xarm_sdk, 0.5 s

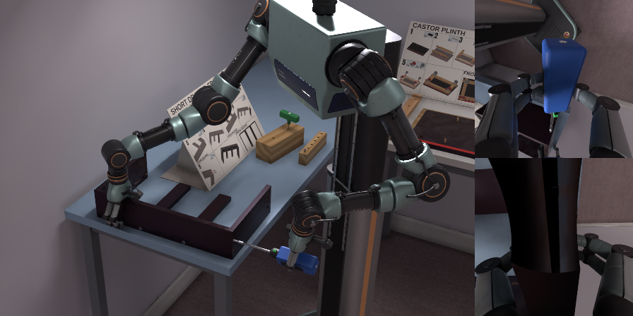R 566 -231 9, -1 0 -100, 78 63 -1, 35, tips 0 -27 129, 12 26 131, -12 26 131. L 212 211 69, -10 -36 -93, 73 61 -31, 35, tips 0 31 147, 12 -22 143, -12 -22 143. Base. Camera 987 1513 1270, -36 -78 -51, -91 42 0
right.set_servo_cartesian([565.9, -231.1, 8.7, -179.6, -0.4, 128.7])
right.set_gripper_position(239)
right.move_thumb(0.0, -26.9, 129.4)
right.move_index(11.5, 25.6, 130.6)
right.move_middle(-11.5, 25.8, 130.6)
left.set_servo_cartesian([212.2, 210.7, 68.6, -161.6, 11.6, 133.4])
left.set_gripper_position(237)
left.move_thumb(0.0, 30.6, 146.6)
left.move_index(11.5, -21.9, 143.2)
left.move_middle(-11.5, -21.5, 143.1)
base.move(0.0, 0.0, 0.0)

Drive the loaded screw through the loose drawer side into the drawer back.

right.set_servo_cartesian([556.1, -230.6, -11.4, -178.9, -0.6, 128.7])
right.set_gripper_position(241)
right.move_thumb(0.0, -27.1, 129.5)
right.move_index(11.5, 26.0, 131.1)
right.move_middle(-11.5, 25.8, 130.9)
left.set_servo_cartesian([220.2, 203.2, 70.3, -161.9, 12.2, 133.4])
left.set_gripper_position(135)
left.move_thumb(0.0, -11.9, 127.4)
left.move_index(11.5, 8.5, 128.2)
left.move_middle(-11.5, 9.1, 128.4)
base.move(0.0, -0.1, 0.0)
